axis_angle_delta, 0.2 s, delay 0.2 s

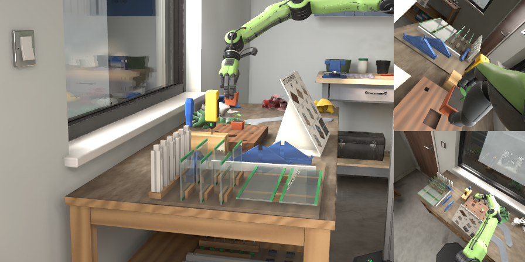R 273 -723 191, 0 -1 -100, 100 5 0, 41, tips 15 17 125, 24 73 125, 6 73 125, -10 43 56. Base. Camera 2241 -215 451, -93 -31 -19, -31 95 0

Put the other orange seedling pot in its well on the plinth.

position: 0.0 -0.1 -4.3; rotation: 0.86 0.02 0.51 0.6; gripper: 2.6; thumb: 0.1 0.9 -0.1; index: 0.0 -0.4 -0.1; middle: -0.1 -0.4 -0.1; ring: 0.0 0.0 0.0
base: 0.0 0.0 0.0
